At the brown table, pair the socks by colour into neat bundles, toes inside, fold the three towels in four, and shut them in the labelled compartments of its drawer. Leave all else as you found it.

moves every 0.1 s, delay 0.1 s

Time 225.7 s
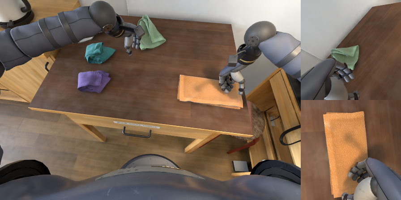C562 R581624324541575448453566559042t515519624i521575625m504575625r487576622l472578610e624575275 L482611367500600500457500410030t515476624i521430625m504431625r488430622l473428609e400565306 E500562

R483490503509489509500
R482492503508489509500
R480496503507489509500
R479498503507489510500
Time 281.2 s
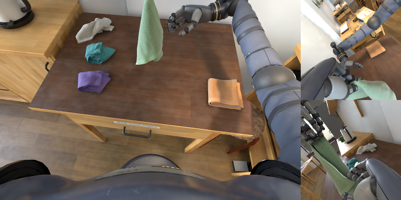C562 R523589368434535434429500571036t515521624i521572625m504572625r488573622l473575610e583585306 L500553367500600500400500501000t516460625i523448626m504451624r488453622l473451609e424518312 E500562

R494504504499498501500
R492504505499497501500
R491504503498496502500
R491504502499496502500
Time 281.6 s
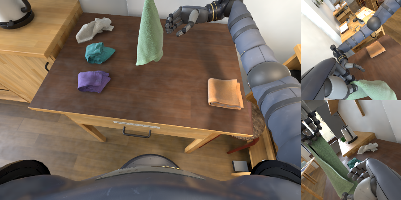C562 R521590369435532431427500569036t515521624i521572625m504572625r488573622l473575610e579583309 L500553367500600500400500501000t516460625i523448626m504451624r488453622l473451609e424518312 E500562

R490504501499495501500
R490503499499495500500
R491503497499496500500
R492503496500497500500
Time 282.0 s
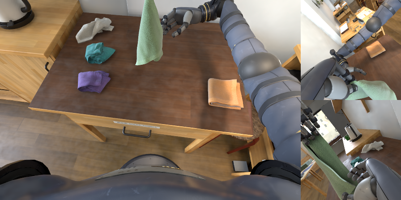C562 R516592370439529426423500563036t515521624i521573625m504572625r488573622l473575610e571579312 L500553367500600500400500501000t516460625i523448626m504451624r488453622l473451609e424518312 E500562

R494501494500498500500
R497500491
R499500490
R499500490
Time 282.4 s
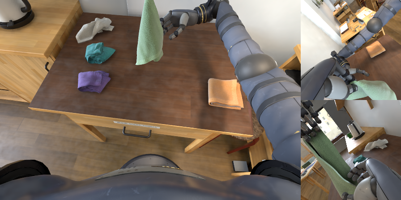C562 R514593367442529424421500561036t515521624i521573625m504572625r488573622l473575610e571581312 L500553367500600500400500501000t516460625i523448626m504451624r488453622l473451609e425518312 E500562

R500500491
R499500492e511507494
R499500494e509505495 Le501496498
R500500496
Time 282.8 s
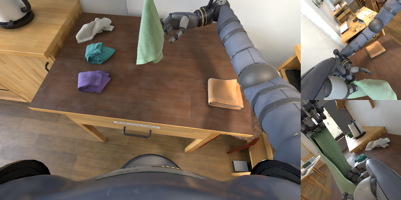C562 R513592363442529424421500561036t515521624i521573625m504572625r488573622l473575610e576586308 L500553367500600500400500501000t516460625i523448626m504451624r488453622l473451609e425518312 E500562

hold
R500500499
hold
hold
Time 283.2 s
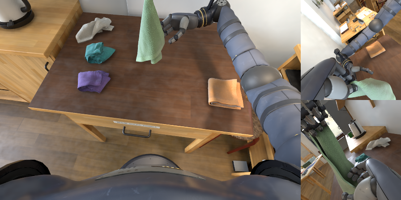C562 R513592362442529424421500561036t515521624i521573625m504572625r488573622l473575610e577586307 L500553367500600500400500501000t516460625i523448626m504451624r488453622l473451609e425516311 E500562

hold
hold
hold
hold
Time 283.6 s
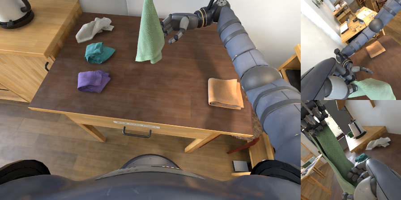C562 R513592362442529424421500561036t515521624i521573625m504572625r488573622l473575610e577587307 L500553367500600500400500501000t516460625i523448626m504451624r488453622l473451609e425516311 E500562

hold
hold
hold
Rt500501500i500499500m500499500r500498500
